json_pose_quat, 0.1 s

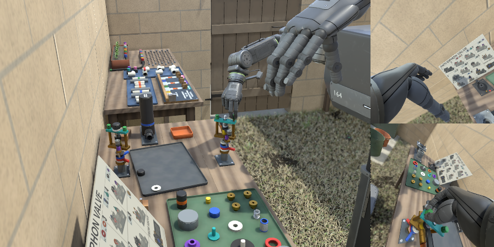R 326 -334 1049, 2 -1 -100, 62 78 1, 6, tips 13 31 105, 20 49 105, 5 49 106, -9 36 47, -18 35 43. L 542 339 1389, 0 0 -100, -100 0 0, 81, tips 13 10 103, 18 -89 104, 3 -90 105, -11 -90 102, -24 -88 86. Base. Camera 814 705 1522, -25 -88 -40, -96 29 -3
{"right": {"position": [0.326, -0.334, 1.049], "rotation": [0.011, 0.331, 0.944, 0.001], "gripper": 0.006, "thumb": [0.013, 0.031, 0.105], "index": [0.020, 0.049, 0.105], "middle": [0.005, 0.049, 0.106], "ring": [-0.009, 0.036, 0.047], "little": [-0.018, 0.035, 0.043]}, "left": {"position": [0.542, 0.339, 1.389], "rotation": [0.001, 0.707, -0.707, -0.001], "gripper": 0.081, "thumb": [0.013, 0.010, 0.103], "index": [0.018, -0.089, 0.104], "middle": [0.003, -0.090, 0.105], "ring": [-0.011, -0.090, 0.102], "little": [-0.024, -0.088, 0.086]}, "base": [0.000, 0.000, 0.000]}

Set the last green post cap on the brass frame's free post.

{"right": {"position": [0.326, -0.335, 1.042], "gripper": 0.000, "thumb": [0.014, 0.043, 0.102], "index": [0.019, 0.044, 0.103], "middle": [0.005, 0.043, 0.103], "little": [-0.018, 0.035, 0.044]}}
